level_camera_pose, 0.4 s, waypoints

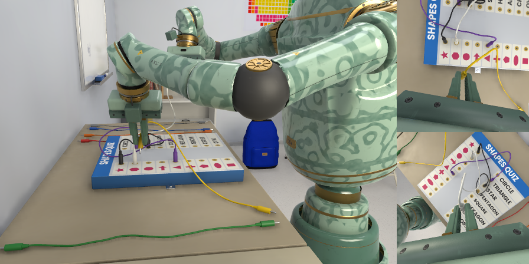R -47 133 1020, -9 94 -32, -95 2 32, 11. L -136 223 758, 0 93 37, 100 0 -1, 10. Base. Camera 359, 0 26 97, 100 -1 0
R488533505491594468405502532011 L466556440500593537600500499010 B500500500

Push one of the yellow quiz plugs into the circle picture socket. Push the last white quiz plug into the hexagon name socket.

R491550523489583446403501522000 L475564449481579558595499532000
